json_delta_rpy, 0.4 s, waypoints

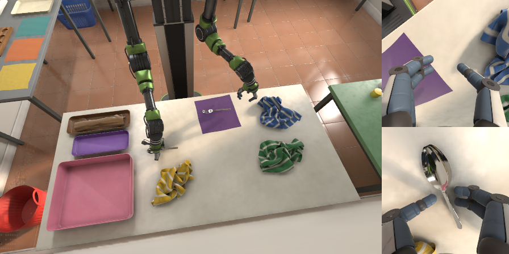R 611 -178 3, -8 0 -100, -97 24 8, 29, tips 0 -23 129, 12 23 131, -12 23 131. L 356 405 82, 0 0 -100, 55 84 0, 46, tips 0 32 146, 12 -31 147, -12 -31 147. Base. Camera 994 -20 1057, -44 4 -90, 13 99 -1

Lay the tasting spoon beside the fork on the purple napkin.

{"right": {"position": {"x": -0.4, "y": 0.6, "z": 1.3}, "rotation": {"roll": -0.1, "pitch": 1.8, "yaw": 3.2}, "grip": 0.18, "thumb": {"thumb_x": 0.0, "thumb_y": 5.0, "thumb_z": -2.0}, "index": {"index_x": 0.0, "index_y": -4.5, "index_z": -1.0}, "middle": {"middle_x": 0.0, "middle_y": -4.0, "middle_z": -1.0}}, "left": {"thumb": {"thumb_x": 0.0, "thumb_y": -0.6, "thumb_z": 0.0}, "index": {"index_x": 0.0, "index_y": 0.4, "index_z": 0.0}, "middle": {"middle_x": 0.0, "middle_y": 0.1, "middle_z": 0.0}}, "base": {"forward": 0.0, "left": 0.1, "turn_left": 0.0}}
